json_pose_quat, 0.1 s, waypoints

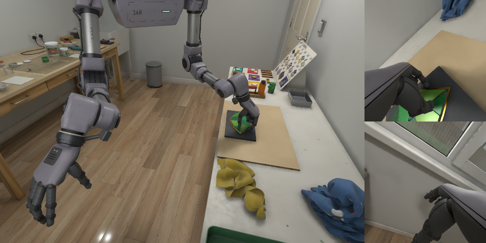R 575 -423 173, 14 -1 -99, 61 -79 10, 96, tips 15 -12 123, 26 105 124, 5 106 125, -16 106 122, -40 102 103. L 372 338 44, -15 -10 -98, -68 -71 17, 19, tips 15 -23 124, 23 -70 126, 5 -44 74, -11 -40 66, -27 -37 59. Base. Camera 988 -334 620, -74 39 -55, 46 89 2
{"right": {"position": [0.575, -0.423, 0.173], "rotation": [0.029, 0.943, 0.326, 0.062], "gripper": 0.096, "thumb": [0.015, -0.012, 0.123], "index": [0.026, 0.105, 0.124], "middle": [0.005, 0.106, 0.125], "ring": [-0.016, 0.106, 0.122], "little": [-0.040, 0.102, 0.103]}, "left": {"position": [0.372, 0.338, 0.044], "rotation": [0.074, 0.924, -0.372, -0.051], "gripper": 0.019, "thumb": [0.015, -0.023, 0.124], "index": [0.023, -0.070, 0.126], "middle": [0.005, -0.044, 0.074], "ring": [-0.011, -0.040, 0.066], "little": [-0.027, -0.037, 0.059]}, "base": [0.000, 0.000, 0.000]}

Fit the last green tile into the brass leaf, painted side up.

{"left": {"position": [0.372, 0.338, 0.047], "gripper": 0.018, "thumb": [0.014, -0.023, 0.124], "index": [0.022, -0.070, 0.126], "ring": [-0.012, -0.040, 0.065]}}
